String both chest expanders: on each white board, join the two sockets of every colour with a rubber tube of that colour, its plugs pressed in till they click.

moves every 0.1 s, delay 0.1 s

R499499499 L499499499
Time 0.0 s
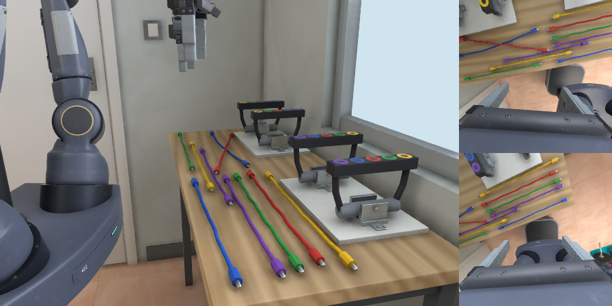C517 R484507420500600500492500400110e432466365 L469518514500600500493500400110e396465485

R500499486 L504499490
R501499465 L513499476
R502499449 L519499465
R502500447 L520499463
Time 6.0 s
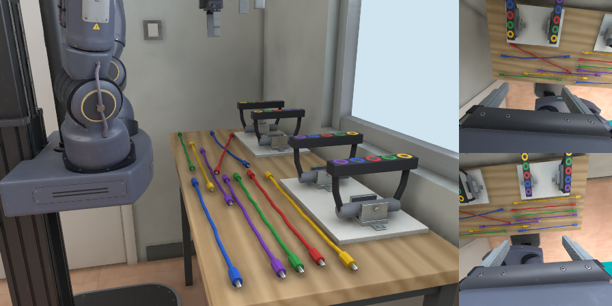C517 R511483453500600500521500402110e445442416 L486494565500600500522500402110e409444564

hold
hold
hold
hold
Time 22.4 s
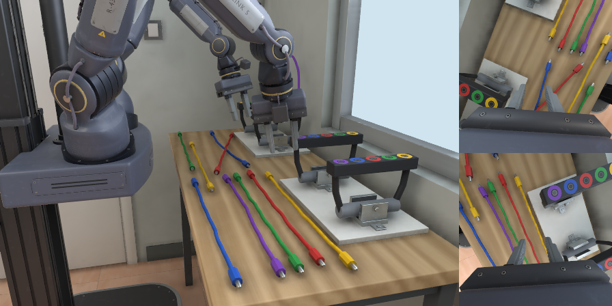C517 R530558440516597518599485492040e466453400 L510558531524596484415513449040e442450565

R509511444488495501500 L506511457508505506500
R511512443488495501500 L507513456509505506500
R512513446488495502500 L509514458509505506500
R515516446486494502500 L512516458510506507500
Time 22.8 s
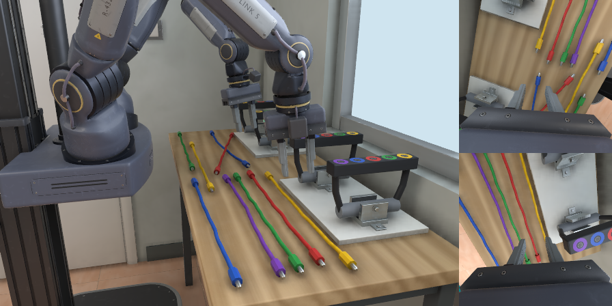C517 R534563416512599503599488503040e468456397 L513564513515599495410511457040e456453549

R517517449485493502500 L514517462510507508500
R520518455484493502500 L516519467511507508500
R522520461484493502500 L518521472511507508500
R522521473484493502500 L519522483511507508500
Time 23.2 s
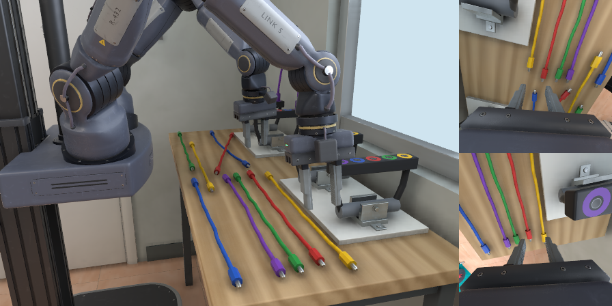C517 R541571394509598483599493514040e476463396 L519571496503599510406506467040e470464530

R522521484484493501500e529525512 L520522493511507508500
R516513494489495500500 L514515499508505505500
R506504499495498500500 L505505500
hold
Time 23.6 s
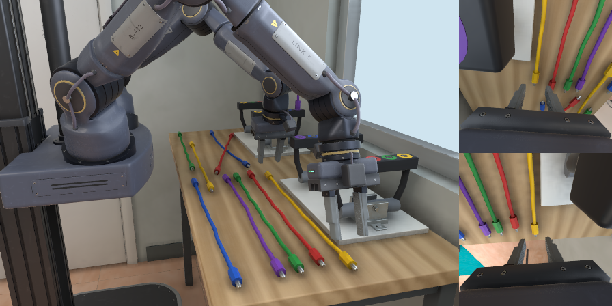C517 R550580385509593465597500524040e487472399 L527580491493597525403499477040e478481517

hold
hold
hold
R499499502 L499500501
R499499503 L499500502
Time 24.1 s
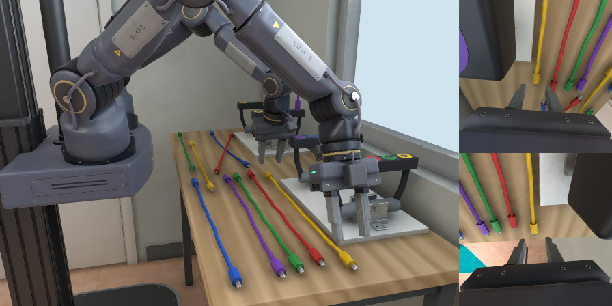C517 R551580385509593463597501525040e488472400 L527580491494596526403500477040e478481517

hold
L500499502
hold
R499499500
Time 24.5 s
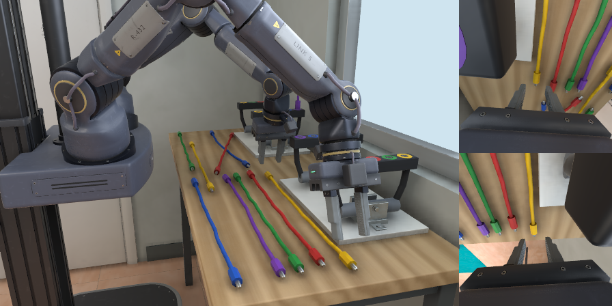C517 R551580385509593463597500525040e488472400 L527580491494597525403500477040e479481517

R498503500500501500487 L498503500500500500487
R497514499500502500500 L498514499500501500500
R496522498500503499500 L498522499
R497524499 L498524500500501500500
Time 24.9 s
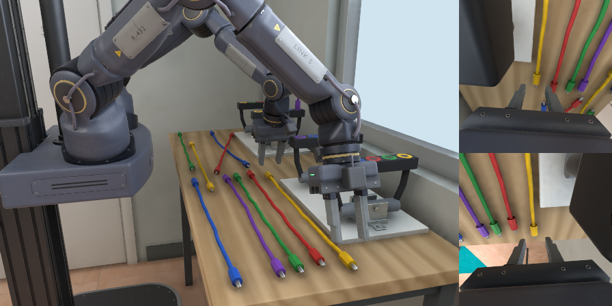C517 R550582385508593463597500523040e489474400 L527583491494597526403500477040e479482516

R499519501 L499520500
R499512501 L499513501
R499506501 L499506501
L499502501
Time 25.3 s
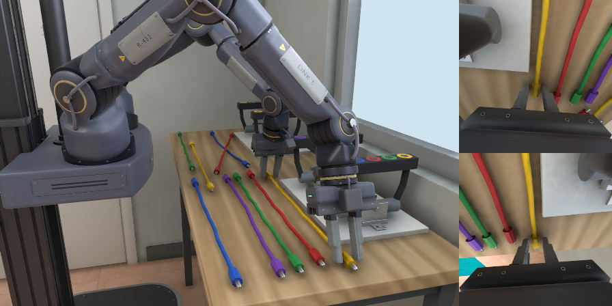C517 R550591385508593463598500522027e492478400 L527592491494596526402500478027e481488515

hold
hold
R499499501500500500473 L499499500500500500473
hold
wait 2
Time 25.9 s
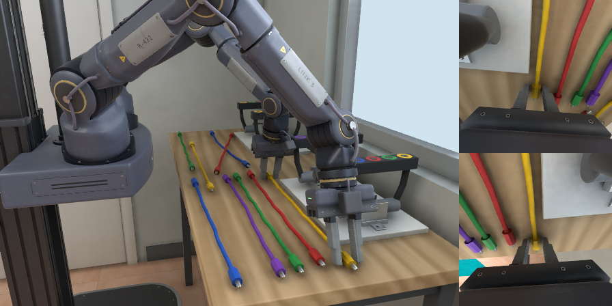C517 R550592385508593463598500522027e492479401 L527592490494596526402500478027e481488515

hold
hold
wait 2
R499491500 L499492501
R498482500501500500500 L497482501499500499500
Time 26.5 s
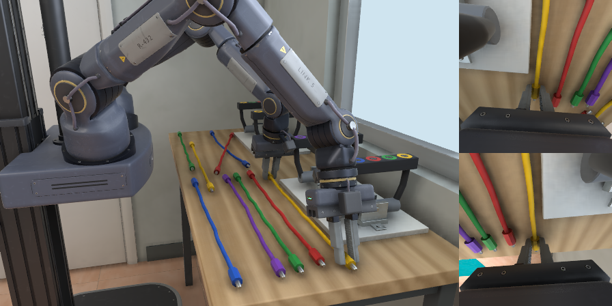C517 R550592385508593463598500522015e492479401 L527592490494596526402500478015e481488515

R491469500507502499500 L490469499496498493500
R483461499512505498500 L484461496493497487500
R481457499515506497500 L484457495492496484500
R485460502516506498500 L488459496491496485500
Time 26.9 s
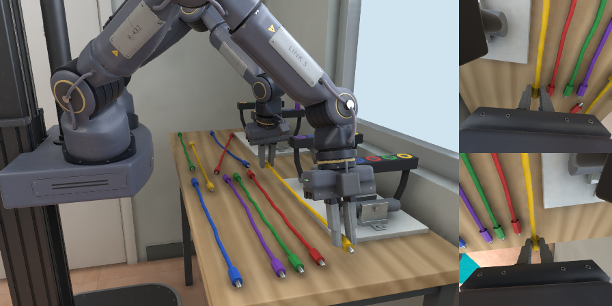C517 R547581384509595471598497518015e484470396 L524581490503598520403508476015e475474518

R491462505517506498500 L494462496490497485500
R496464507517506497500 L498464496489497485500
R500466508517506497500 L503465496488497485500
R503468510517506497500 L507468497488497486500
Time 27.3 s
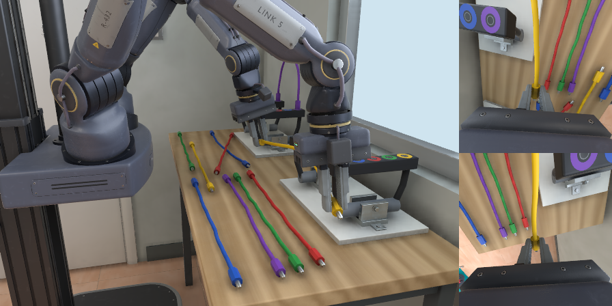C517 R542564386511599494599489507015e470462390 L521565488525597507409526468015e462457524

R508470512517507497500 L512470497487498487500
R511473514516507498500 L516473497487498488500
R515476515517506498500 L520476497486498488500
R518477517517507497500 L523477496485498488500
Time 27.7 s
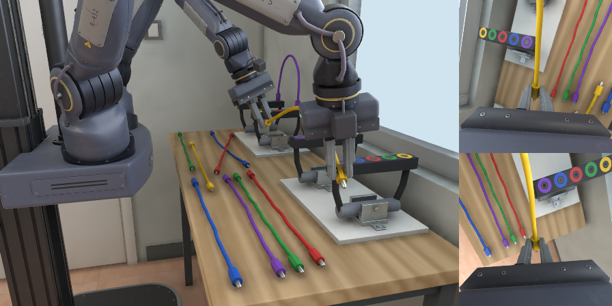C517 R546552390516597517599485495015e465462386 L526552486543590491416536459015e453450530

R520480518517507497500 L525479496485498489500
R522481520517507497500 L528480497485497489500
R524484520517506497500 L530484497485497490500
R526485521517506497500 L531486496484498490500
